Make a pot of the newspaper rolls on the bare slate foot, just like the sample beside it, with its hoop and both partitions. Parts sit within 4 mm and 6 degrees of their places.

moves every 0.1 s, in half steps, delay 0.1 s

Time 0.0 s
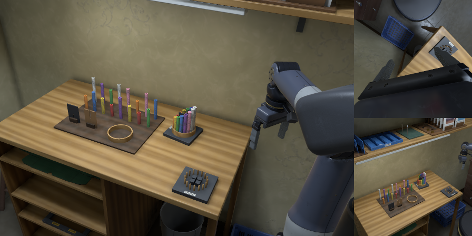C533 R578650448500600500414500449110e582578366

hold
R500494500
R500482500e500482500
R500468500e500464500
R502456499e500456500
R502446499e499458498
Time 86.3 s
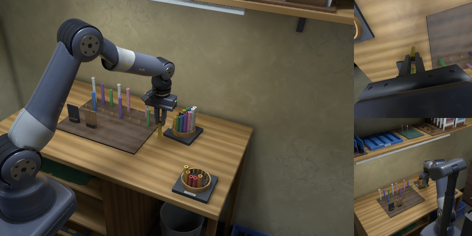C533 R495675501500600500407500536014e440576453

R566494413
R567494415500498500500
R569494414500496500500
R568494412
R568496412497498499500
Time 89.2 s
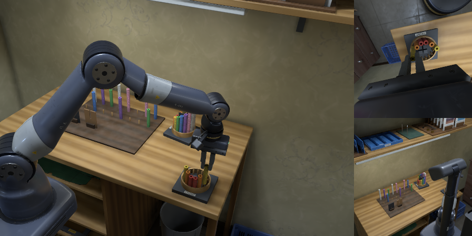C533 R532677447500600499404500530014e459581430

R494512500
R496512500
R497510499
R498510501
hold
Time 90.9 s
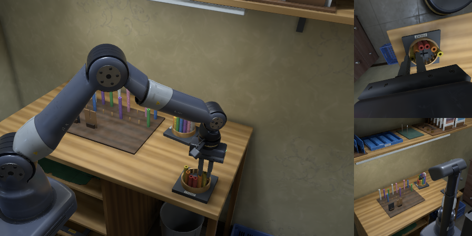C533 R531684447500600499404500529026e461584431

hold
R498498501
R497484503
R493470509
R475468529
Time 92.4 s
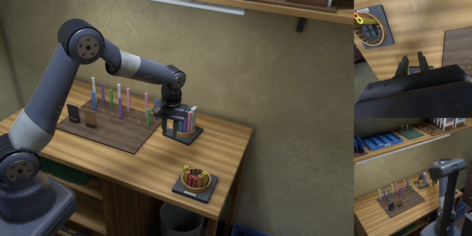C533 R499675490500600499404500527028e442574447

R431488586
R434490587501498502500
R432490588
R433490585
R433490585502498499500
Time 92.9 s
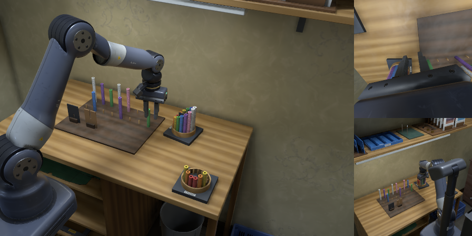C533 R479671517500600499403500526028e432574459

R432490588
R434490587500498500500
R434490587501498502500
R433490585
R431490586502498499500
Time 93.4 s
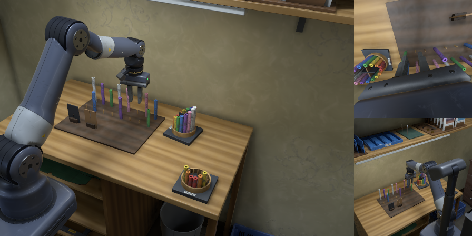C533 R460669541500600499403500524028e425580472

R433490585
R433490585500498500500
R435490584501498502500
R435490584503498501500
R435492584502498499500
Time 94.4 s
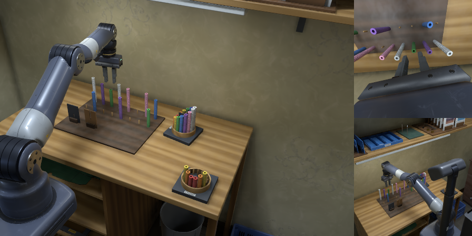C533 R431673580500600500402500521028e414610498

R499532498
R501514497
R501502497
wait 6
R501498497
R503498497
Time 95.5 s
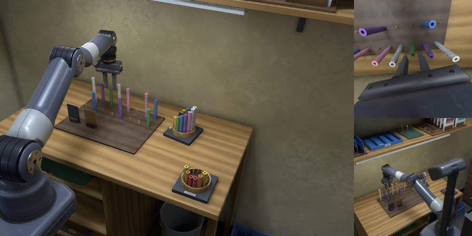C533 R430678581500600500402500521028e414611498

hold
hold
hold
R501510497
R501520497
R501524497
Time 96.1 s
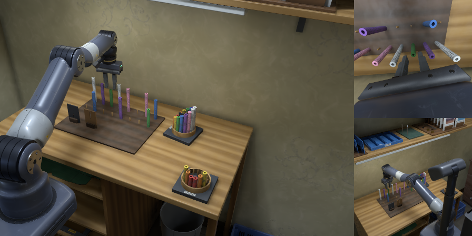C533 R431679581500600500402500521028e414611498

R501522497
R501512497
hold
hold
R499498498500500500484
hold
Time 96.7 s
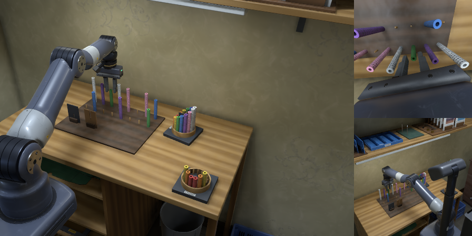C533 R431683580500600500402500521028e414612499

hold
R501498497
hold
hold
R501490497500500500497
R501476497
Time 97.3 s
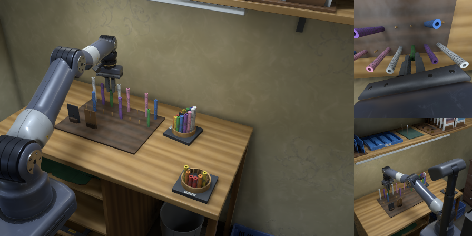C533 R431683580500600500402500521014e414612499

R501464497
R501460497
R503466480
R507478448500498500500
R512482418
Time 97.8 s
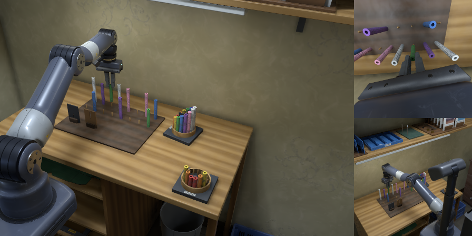C533 R431675578500600500402500520013e414603494

R521484401500496500500
R530484397
R539486398500496500500
R546488400
R554490403498498501500
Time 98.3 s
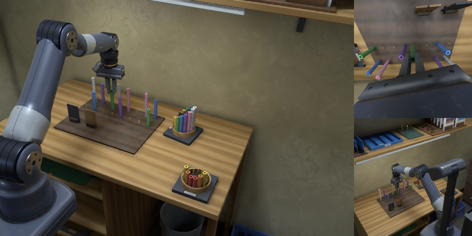C533 R439671551500600501401500517013e416580475

R560494409498496501500
R564496414
R567498415500496500500
R571498415
R571498415498496501500
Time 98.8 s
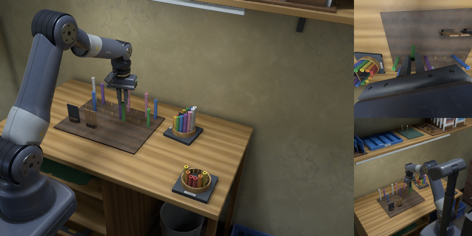C533 R456671527500600501401499514013e422571461

R571498415
R570498416499496498500
R570498416499496498500
R570498416
R570498416499496498500
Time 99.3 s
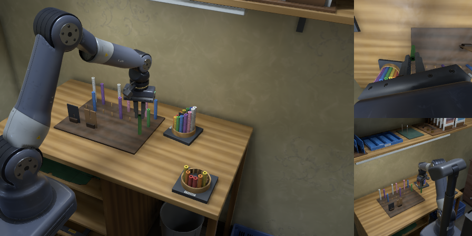C533 R475671504499600500401499510013e429568450

R570500416
R570500418500496500500
R570498418
R568498417499498498500
R568500417499496498500
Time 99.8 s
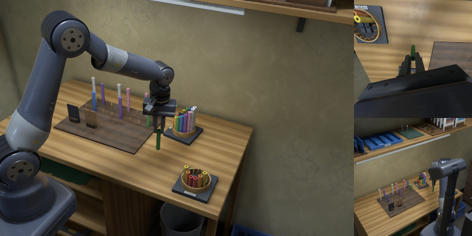C533 R495670482499600501400499507013e436568441

R570500416
R567500421498496501500
R556500430
R543506446499498498500
R524514469
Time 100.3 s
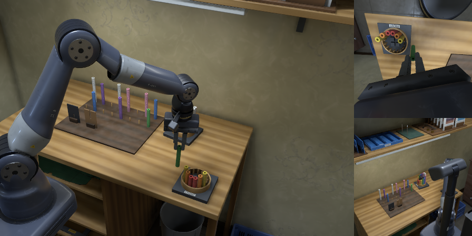C533 R512671461499600500400499504013e445571434

R508516488
R501508497
R500502500
hold
hold
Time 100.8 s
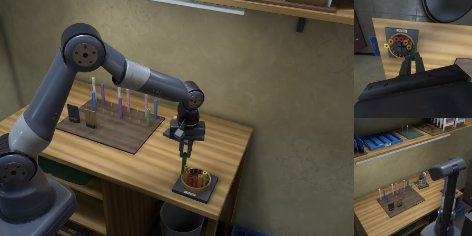C533 R514674458500600500400500504013e447572434

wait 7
R496500501
hold
hold
hold
R507502495
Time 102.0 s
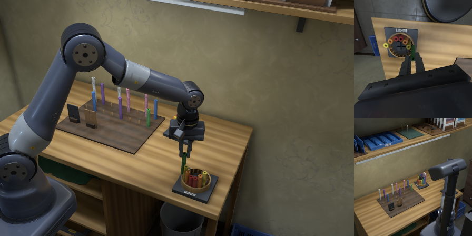C533 R514674458500600500400500504013e446572434

R513506495
R509510496
R504512499
R500512500
R500510500
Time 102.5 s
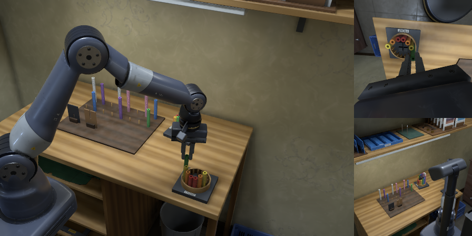C533 R516676458500600500400500504013e449574434

R499506498
hold
hold
R498498501
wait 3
R497512499
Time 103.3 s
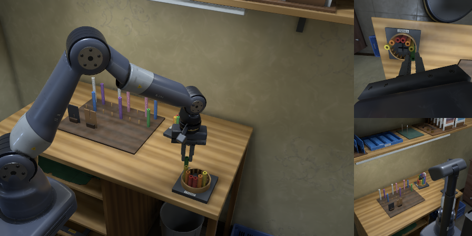C533 R516677458500600500400500504013e449574434

R497524499
R498522501
R498512501
R497506499
R499502498500500500515
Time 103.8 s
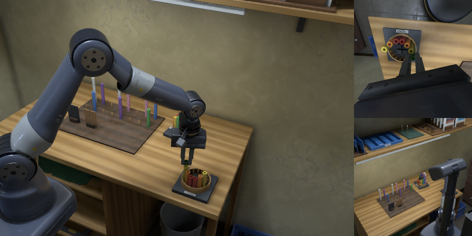C533 R516682458500600500400500504013e451576435

hold
hold
hold
R498496501
R497484503
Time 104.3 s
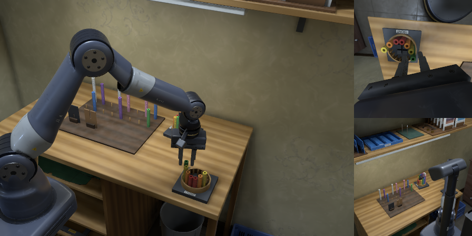C533 R516682458500600500400500504028e451576435

R495470509
R483472533500504500500
R471480561500510500500
R459488586500514500500
R455490596502518499500
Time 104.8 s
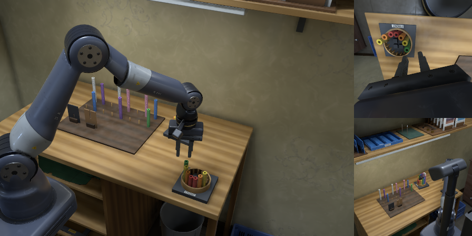C533 R511676467500600500400500509028e446574439

R453492599502520499500
R453492599502520499500
R454494600503520501500
R455496598503520501500
R453496599502520499500
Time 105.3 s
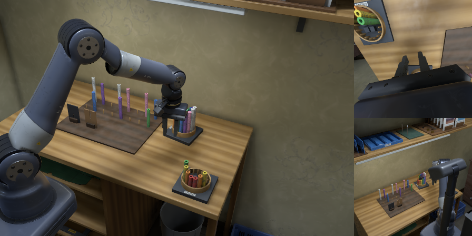C533 R500675492501600501403500525028e442574449

R453494599502522499500
R452494599502522499500
R453496599503520501500
R453498599503518501500
R455502596502516499500
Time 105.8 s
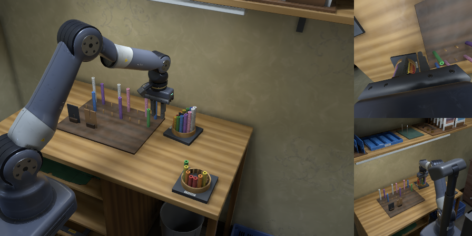C533 R486674522501600502411500546028e437581465

R459506586502514499500
R466510570502512499500
R479518543
R490520517
R497512503
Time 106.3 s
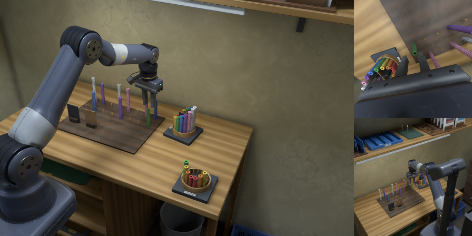C533 R478677541502600502416501554028e435588474

hold
hold
hold
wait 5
R501498497
hold
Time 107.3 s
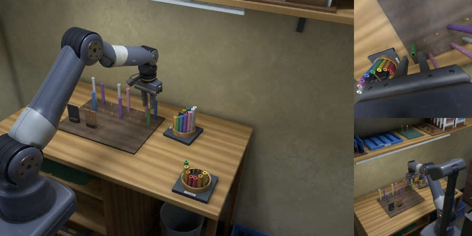C533 R478678541502600502416501554028e435588474

hold
hold
R499508498
R499518498
R499524498
R499522498
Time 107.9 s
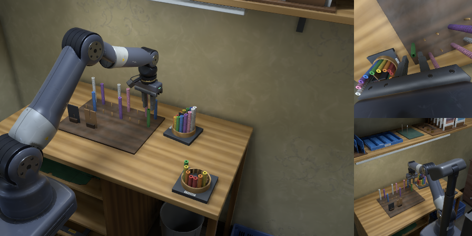C533 R478681541502600502416501554028e435589475

R499512498
R499502496
hold
R499498498
R500498500500502500483
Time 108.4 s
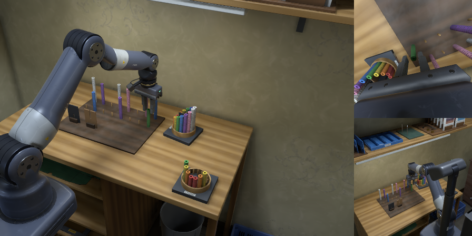C533 R478683541502600502416501554028e435589476

R499498498
hold
hold
R499496498
R499482498
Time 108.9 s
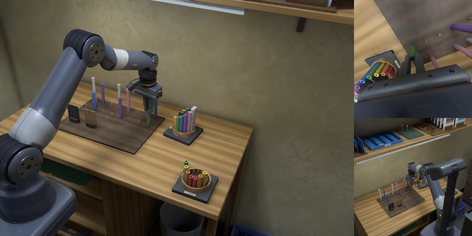C533 R478683541502600502416501555014e435589476

R499468498500500500497
R499462498
R504464494
R523474465500504500500
R542484433500508500500
